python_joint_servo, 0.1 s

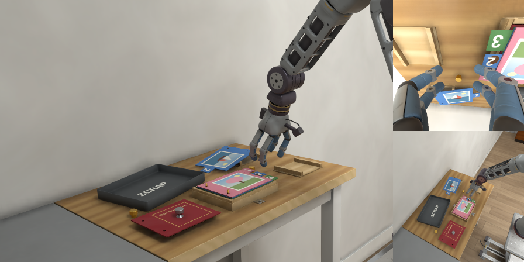R joints 7 15 122 -6 22 -94, 809 -75 69, 34 -8 -94, -1 100 -9, 59, tips 19 -38 146, 18 38 146, -18 37 146, -18 -37 146. Torso joints 374. Base. Camera -68 998 492, 72 -65 -24, -68 -73 -6
arm.servo_j([0.126, 0.258, 2.136, -0.105, 0.392, -1.632])
arm.gripper.move(0.059)
arm.move_thumb(0.019, -0.038, 0.146)
arm.move_index(0.018, 0.038, 0.146)
arm.move_middle(-0.018, 0.037, 0.146)
arm.move_ring(-0.018, -0.037, 0.146)
torso.move(0.374)
base.move(0.000, 0.000, 0.000)

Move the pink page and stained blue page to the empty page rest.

arm.servo_j([0.122, 0.268, 2.141, -0.120, 0.377, -1.616])
arm.gripper.move(0.060)
arm.move_thumb(0.019, -0.037, 0.146)
